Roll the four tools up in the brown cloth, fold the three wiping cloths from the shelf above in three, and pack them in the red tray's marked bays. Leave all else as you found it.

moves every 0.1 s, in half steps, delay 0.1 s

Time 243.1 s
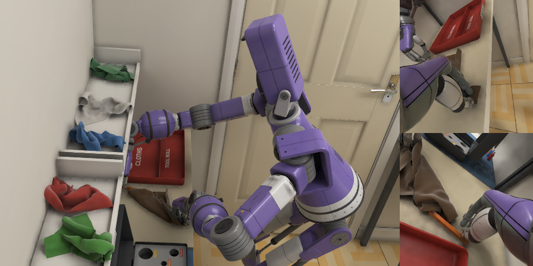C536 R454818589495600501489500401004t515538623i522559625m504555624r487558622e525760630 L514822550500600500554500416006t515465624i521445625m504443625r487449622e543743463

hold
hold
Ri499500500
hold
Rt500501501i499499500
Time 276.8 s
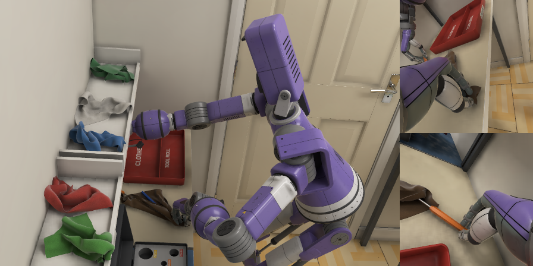C536 R439820592498600495446495416007t516535625i521557626m503557625r487552621e520753621 L514823549499600501554501416006t514465624i521446625m504443625r487448622e544744462

hold
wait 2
L507520489
L510520486
L511522482495498497500
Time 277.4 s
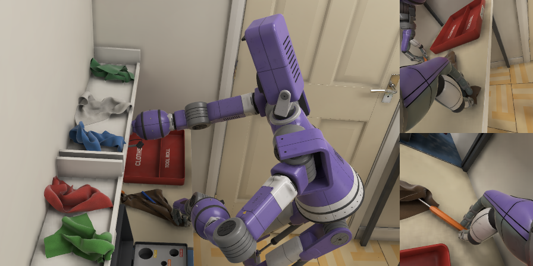C536 R439820592498600495446495416007t516535625i521557626m503557625r487552621e520753621 L514823549499600501554501416006t514465624i521446625m504443625r487448622e544744461

L511520480
L514520479
L514520479
L513520481495498495500
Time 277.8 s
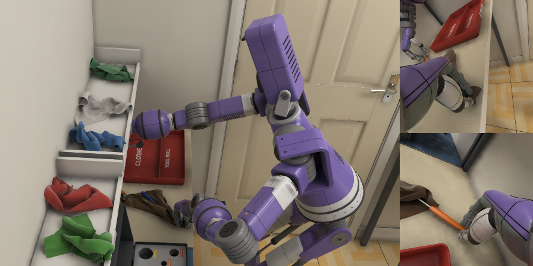C536 R439820592498600495446495416007t516535625i521557626m503557625r487552622e520753621 L516822547499600500555501416006t514465624i521445625m504442625r487449622e546743460

hold
hold
Rt499516495i500490497 L506522491497498497500
hold
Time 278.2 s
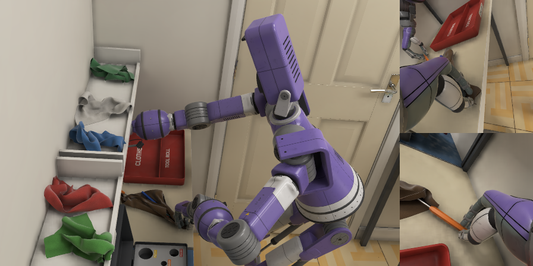C536 R439820592498600495446495416007t516535625i521557626m503557625r487552622e520753621 L516822545500600500555500416007t514465624i521445625m504441625r487449622e547743459

hold
hold
hold
hold
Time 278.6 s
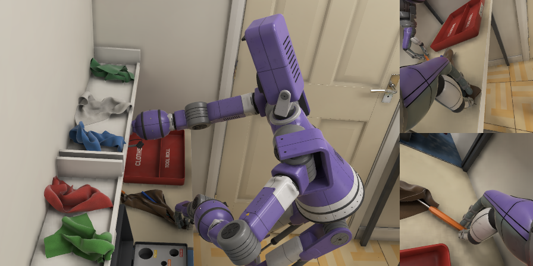C536 R439820592498600495446495416007t516535625i522557626m503557625r487552622e520753621 L516822545499600500555500417007t514465624i521445625m504441625r487449622e547743459

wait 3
R500500500 L504510491r500499500
R500500498 L502498490497496495500t501504501i500495501m500498501r500493500
R504500499502500500500 L496480491t501508500i500489500m500493500r500487501
R507500498 L489462495499494498500t500509500i500487500m500490500r500483501
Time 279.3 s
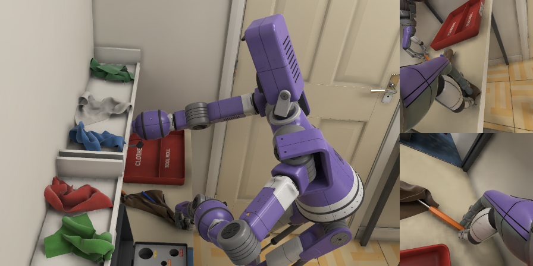C536 R439820592498600496446495416007t516535625i522557626m503557625r487552622e521754621 L517822544501600499556499417008t515466624i521444625m504441625r487448622e547742459

R509500496502500499500 L472456497500492500500t500507500r500489500
R507498496 L458464493500488500500r500493499
R508498494502500499500 L446470492500486500500
R510500494 L444476492500486500500
